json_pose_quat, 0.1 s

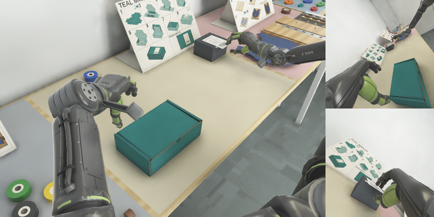R 622 -493 80, 81 0 -58, 58 0 81, 23, tips 14 27 124, 24 66 126, 6 66 125, -10 40 66, -21 39 60. L 504 212 220, 17 -33 -93, -43 82 -37, 76, tips 15 -1 125, 24 -92 125, 6 -93 125, -10 -41 66, -21 -39 59. Base. Camera 75 539 669, 52 -56 -65, -73 -69 2
{"right": {"position": [0.622, -0.493, 0.080], "rotation": [0.324, 0.629, 0.629, 0.323], "gripper": 0.023, "thumb": [0.014, 0.027, 0.124], "index": [0.024, 0.066, 0.126], "middle": [0.006, 0.066, 0.125], "ring": [-0.010, 0.040, 0.066], "little": [-0.021, 0.039, 0.060]}, "left": {"position": [0.504, 0.212, 0.220], "rotation": [0.042, -0.236, 0.954, -0.183], "gripper": 0.076, "thumb": [0.015, -0.001, 0.125], "index": [0.024, -0.092, 0.125], "middle": [0.006, -0.093, 0.125], "ring": [-0.010, -0.041, 0.066], "little": [-0.021, -0.039, 0.059]}, "base": [0.000, 0.000, 0.000]}

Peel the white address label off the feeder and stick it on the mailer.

{"right": {"position": [0.639, -0.493, 0.077], "rotation": [0.325, 0.630, 0.628, 0.322], "gripper": 0.024, "thumb": [0.015, 0.027, 0.124], "index": [0.023, 0.066, 0.125], "ring": [-0.010, 0.040, 0.067]}, "left": {"thumb": [0.015, -0.001, 0.124]}}
